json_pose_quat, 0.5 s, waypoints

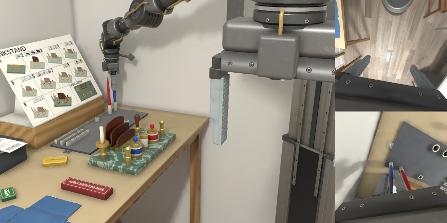R 151 -879 918, 0 1 -100, 35 94 0, 20. L 569 395 1233, 0 0 -100, -50 86 0, 110. Base. Camera 858 633 1398, -52 -79 -34, -83 55 -1
{"right": {"position": [0.151, -0.879, 0.918], "rotation": [0.002, -0.177, -0.984, -0.002], "gripper": 0.020}, "left": {"position": [0.569, 0.395, 1.233], "rotation": [0.000, -0.261, 0.965, -0.002], "gripper": 0.110}, "base": [0.000, 0.000, 0.000]}

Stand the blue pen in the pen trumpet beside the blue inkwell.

{"right": {"position": [0.151, -0.879, 0.916], "gripper": 0.008}}
